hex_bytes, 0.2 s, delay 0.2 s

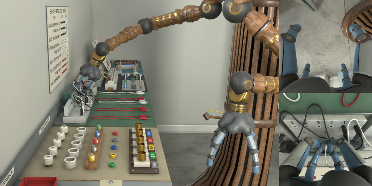R -332 485 1855, -45 89 -1, -61 -31 -73, 8, tips 0 -13 177, 12 0 177, 2 15 177, -15 -2 178. L 363 525 1113, 0 100 0, -47 0 88, 195, tips 0 110 179, 110 0 179, 0 -110 179, -110 0 179. Base. Camera 576, 1 25 97, 100 -3 0

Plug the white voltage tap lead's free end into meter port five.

8187E9835800800800FFF800800800800800800800800800800800800800800800800800800000800800800800800800800800800800800800800800800
